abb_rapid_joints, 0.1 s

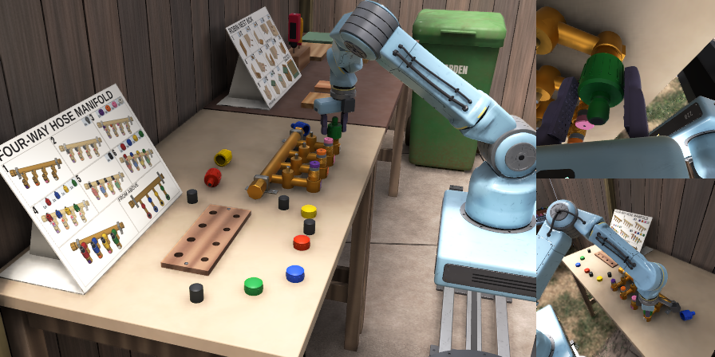R joints -18 51 -70 111 36 71 137, 475 -218 74, 0 -2 -100, -80 -60 1, 47. Torso joints 493. Camera 204 1311 662, 27 -86 -44, -95 -30 0
MoveAbsJ [-18.0,50.8,-69.8,111.1,35.6,71.4,136.7], vmax, fine, tool0;
g_MoveTo 46.6;
Set_torso [493.5];

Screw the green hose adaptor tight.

MoveAbsJ [-16.7,49.4,-67.9,110.8,34.5,69.6,131.1], vmax, fine, tool0;
